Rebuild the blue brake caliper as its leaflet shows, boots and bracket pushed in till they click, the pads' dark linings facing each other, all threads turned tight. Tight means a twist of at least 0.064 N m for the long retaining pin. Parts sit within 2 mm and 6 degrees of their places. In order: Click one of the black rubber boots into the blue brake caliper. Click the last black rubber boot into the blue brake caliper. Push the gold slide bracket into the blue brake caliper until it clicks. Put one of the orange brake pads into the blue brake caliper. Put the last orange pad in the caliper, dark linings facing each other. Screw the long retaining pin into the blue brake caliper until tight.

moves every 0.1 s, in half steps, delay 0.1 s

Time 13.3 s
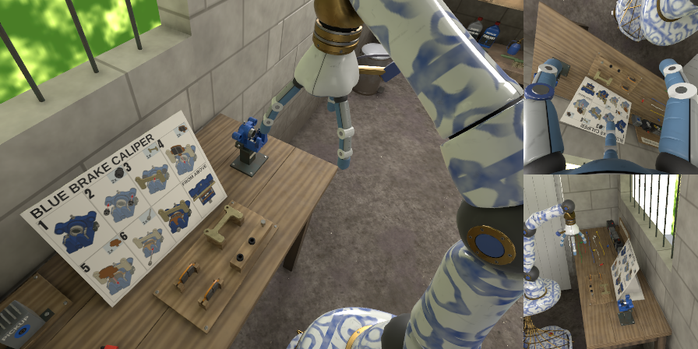C549 R526582354500600500449500414142t500418647i571541647m429541647e566559296

hold
B499497500
B498491500
B496481500
B494472500
B492465500
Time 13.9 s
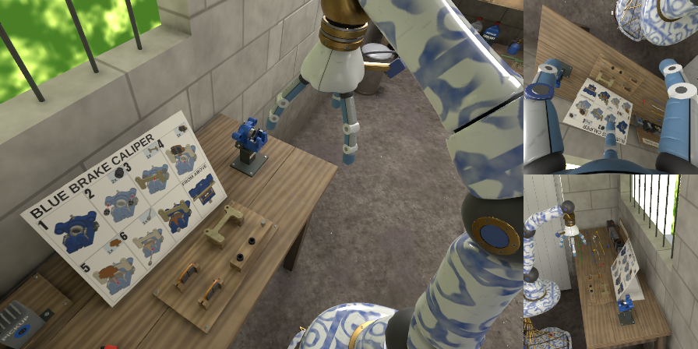C549 R529582358500600500449500414142t500418647i571541647m429541647e569559299

B491459500
B490454501
B489452501
B489453500
B490455500
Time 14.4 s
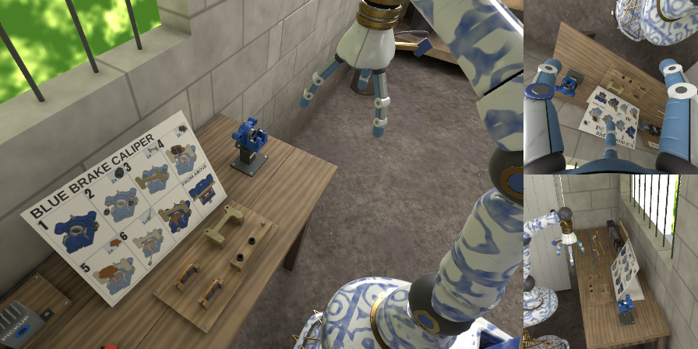C549 R546582376500600500449500414142t500418647i571541647m429541647e584559316

B491459500
B492465500
B494472500
B496480500
B498490500
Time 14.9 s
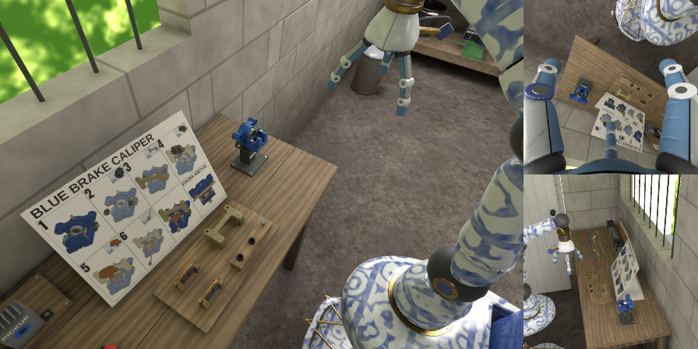C549 R559582390500600500449500414142t500418647i571541647m429541647e599559331

hold
hold
hold
hold
hold
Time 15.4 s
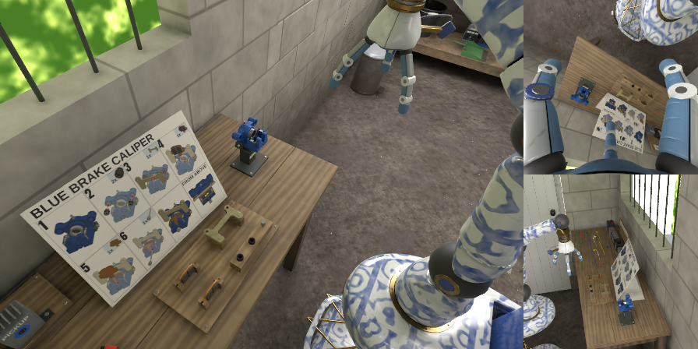C549 R560582391500600500449500414142t500418647i571541647m429541647e601559333

hold
R500494500
R500482500e500482500
R500466500e501464499
R500452500e499456501
R500448500e496458504
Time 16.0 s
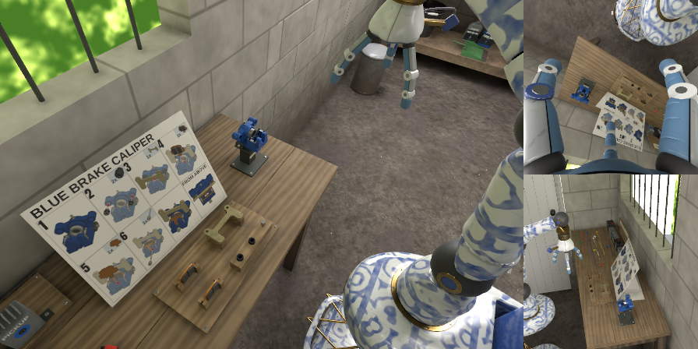C549 R560578391500600500449500414142t500418647i571541647m429541647e601555333

R500452500e497458503
R500456500e499458501
R500460500e500458500
R500466500e503458497
R500480500e505464494
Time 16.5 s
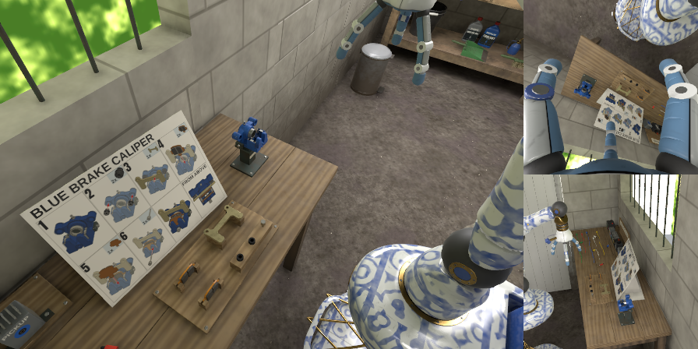C549 R560565391500600500449500414142t500418647i571541647m429541647e600544334

hold
R500498500
hold
hold
hold
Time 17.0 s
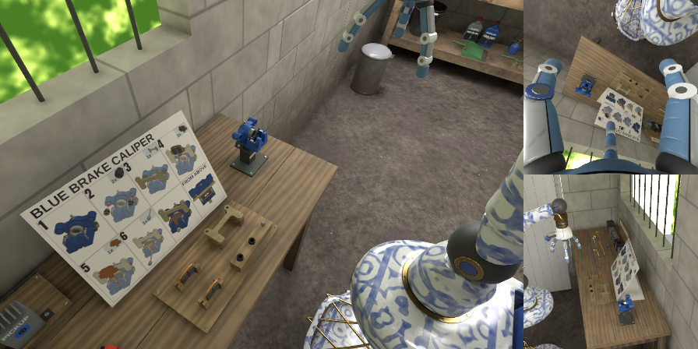C549 R560562391500600500449500414142t500418647i571541647m429541647e601539333

R494510497500510500500t500505500i495497500m505497500
R487522491500524500500t500511500i491495500m509495500
R475540483500546500500t500511500i490494500m510494500
R463560478500566500500t500509499i491495499m509495499
R453576471500582500500t500507500i491495500m509495500
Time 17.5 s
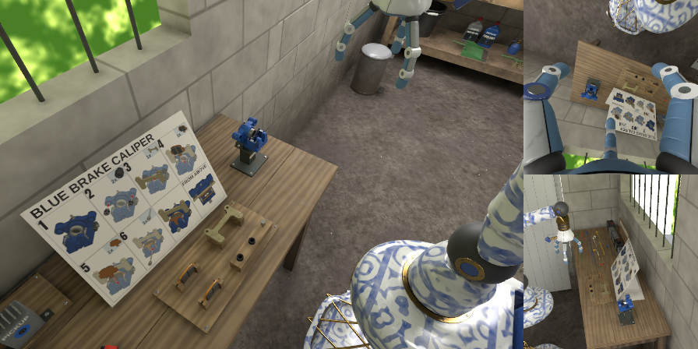C549 R556569389500600500429500429124t500430647i560535647m440535647e602539331

R447586466501594501500t500505500i490494500m510495500
R446590465501600501500t500506500i490494500m510494500
R446590465501600501500t500507500i490494500m510494500
R444590466499600501500t500508500i490494500m510494500
R444590466499600501500t500508500i490494500m510494500
